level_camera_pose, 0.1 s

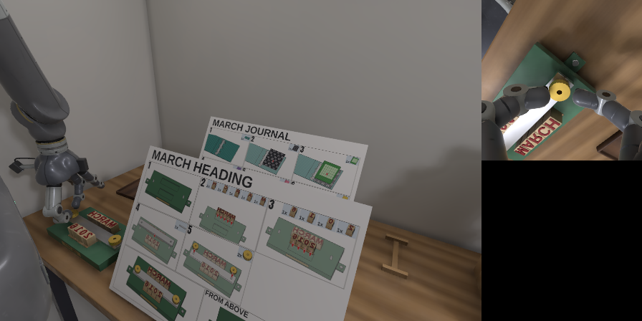R -439 420 575, 0 100 0, -11 0 99, 25, tips 0 -26 158, 30 125 157, 0 23 160, -30 122 159. Base. Camera 1265, 1 42 91, 100 -2 0
R390605394500600500489500599025t500500500i500500500m500500500r500500500 B500500500

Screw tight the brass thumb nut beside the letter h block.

R390605394500600500449500586026r500504496
